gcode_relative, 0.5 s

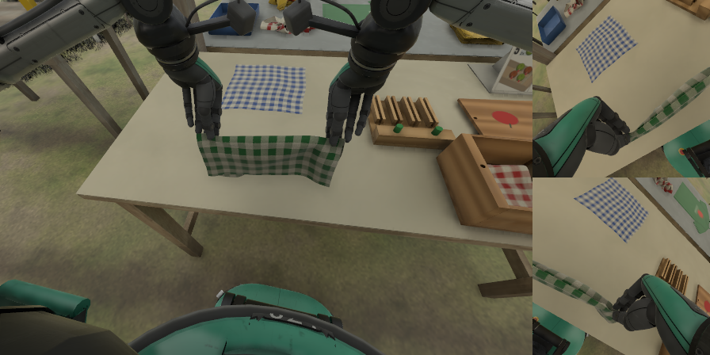R 431 -46 172, -40 -3 -92, 92 7 -40, 0, tips 15 37 125, 21 51 126, 4 52 126, -12 47 122, -28 49 109. L 405 187 172, -41 -3 -91, -91 -7 41, 0, tips 15 -36 125, 21 -49 125, 4 -49 125, -13 -47 122, -28 -49 109. Base. Head 11 49. Camera 134 16 452, 54 13 -83, 20 -98 -3

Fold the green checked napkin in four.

T1 G91 G1 X4.3 Y-0.1 Z-5.6 A-0.1 B0.5 C0.0 S0.0
T2 G91 G1 X4.9 Y-0.3 Z-5.7
